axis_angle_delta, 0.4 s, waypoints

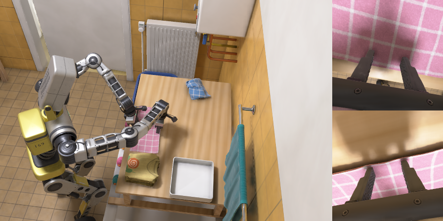R 581 -96 844, -7 4 -100, -53 -85 0, 48. L 470 -26 843, 22 -14 -97, -53 -85 0, 48. Base. Camera 49 -1145 2484, 30 55 -78, 90 -44 4

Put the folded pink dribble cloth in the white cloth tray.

right position: 0.0 0.0 -0.8; rotation: 0.28 -0.58 0.76 0.1
left position: 0.0 0.0 -0.7; rotation: -0.29 -0.05 -0.95 0.1
base: 0.0 0.0 0.0
